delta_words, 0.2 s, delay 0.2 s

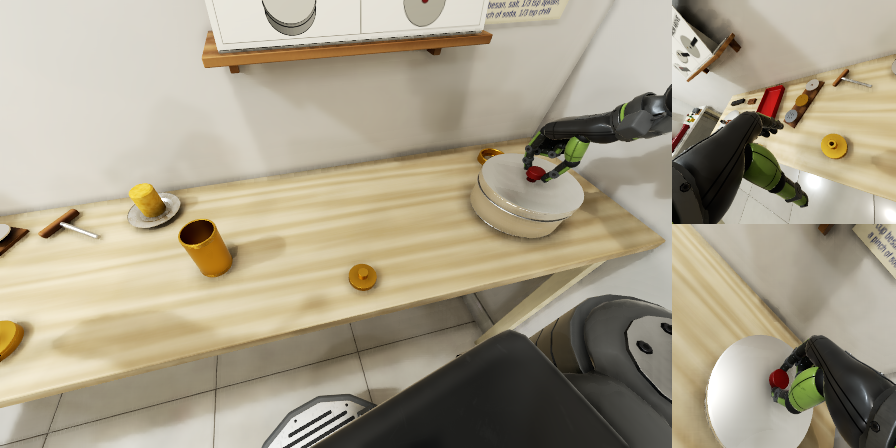R 410 343 444, -3 100 4, -47 -5 88, 14, tips 15 27 124, 15 66 125, 6 45 63, -10 42 56, -22 42 51. L -541 254 63, -2 100 2, 80 3 -60, 96, tips 15 12 123, 21 -106 124, 4 -106 125, -13 -107 122, -28 -104 102. Base. Camera 451, 0 75 66, 100 0 0

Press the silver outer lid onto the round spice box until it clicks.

R down 4 near 1 close 14t503527490i504475490m500500500r500500500l501499501 L right 0 B500500500
